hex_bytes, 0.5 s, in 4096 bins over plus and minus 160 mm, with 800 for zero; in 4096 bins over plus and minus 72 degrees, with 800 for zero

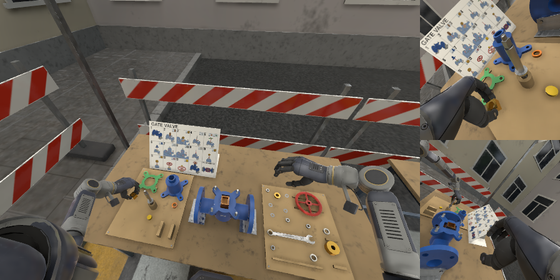R 271 516 321, -38 89 24, -75 -45 47, 40, tips 15 19 125, 21 74 126, 4 75 125, -12 75 122, -27 77 109. L -394 777 390, 0 100 0, -54 0 -84, 19, tips 15 -28 124, 24 -62 125, 6 -62 125, -10 -42 57, -22 -41 52. Base. Camera 1565, 0 70 71, 100 0 0

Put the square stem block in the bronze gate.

80080080080080080094B80080080080080080080080080080080080080080080080A7F7766800800800F4D800800800800800800800800800800800800800800800800800800
